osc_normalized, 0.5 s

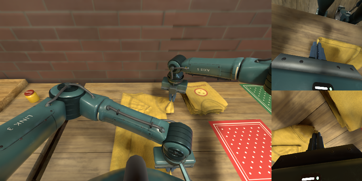R 559 -189 882, 3 -10 -99, -38 -92 8, 4. L 250 -118 856, -1 -9 -100, -1 100 -9, 3. Base. Head 0 42. Camera 113 0 1342, 74 0 -67, 0 -100 0

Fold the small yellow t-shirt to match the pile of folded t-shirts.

[-0.003, 0.207, 0.227, -0.146, -0.030, 0.236, 0.99, 0.000, 0.092, 0.095, -0.134, -0.004, 0.000, 0.99, 0.000, 0.000, 0.000, 0.000, 0.000]
